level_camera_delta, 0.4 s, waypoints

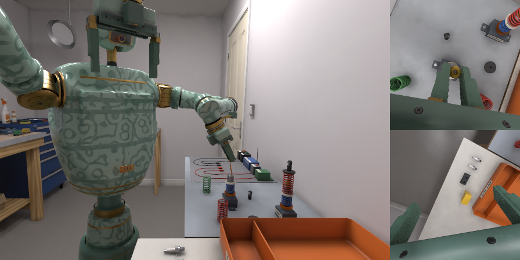R -139 -62 448, 0 100 0, 76 0 65, 110. L 137 199 776, 47 88 10, 21 0 -98, 16. Base. Camera 1242, 0 13 99, 100 -3 0

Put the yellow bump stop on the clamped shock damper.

R500500500 L500527500500500500484 B500500500
